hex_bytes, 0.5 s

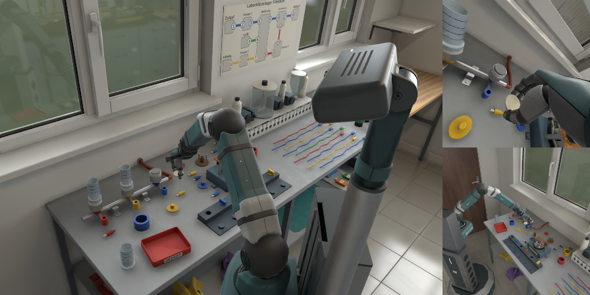R -132 889 1223, 1 100 -1, -40 1 92, 36, tips 15 20 124, 22 71 126, 4 71 125. Base. Camera 1025, 3 53 85, 100 -5 0

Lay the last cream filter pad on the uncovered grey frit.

B05BA17E37F37F96FBC8C800800800800800800800800800800800800
